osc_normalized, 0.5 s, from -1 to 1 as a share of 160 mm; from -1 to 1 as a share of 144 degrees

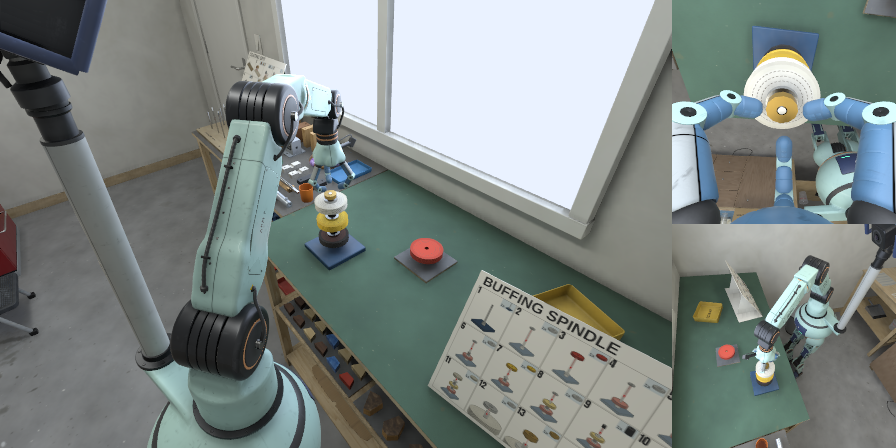R 534 241 244, 0 0 -100, -62 -78 0, 43, tips 0 -31 135, 25 14 132, -25 14 132. Base. Camera -147 -400 824, 58 54 -61, 64 -76 -6

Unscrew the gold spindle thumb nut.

[-0.010, 0.014, -0.029, -0.001, 0.001, -0.002, 0.36, 0.000, 0.000, 0.000, 0.000, 0.000, 0.000, 0.000, 0.000, 0.000, 0.000, 0.000, 0.000]
